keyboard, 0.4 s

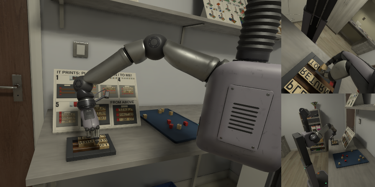R -132 320 564, 9 97 22, 38 17 -91, 7, tips 14 26 104, 13 54 105, 6 38 53, -8 36 47. Base. Camera 379, 2 23 97, 99 -10 0

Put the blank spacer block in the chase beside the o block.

> f4 w1 q1 l1 x7
